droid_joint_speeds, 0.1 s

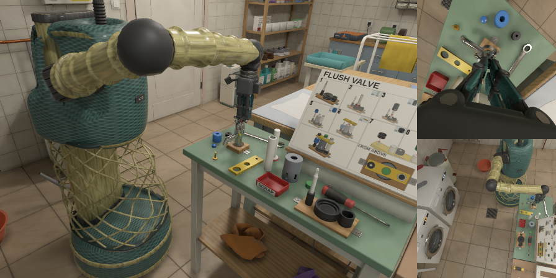R joints 113 23 76 109 109 80 -94, 629 69 159, -1 0 -100, 8 100 0, 8. Torso joints 515. Camera 880 -894 587, -33 81 -48, 92 40 3

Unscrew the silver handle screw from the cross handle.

[-0.15, -0.01, 0.18, -0.01, -0.11, 0.16, -1.93, 0.95, 0.000]
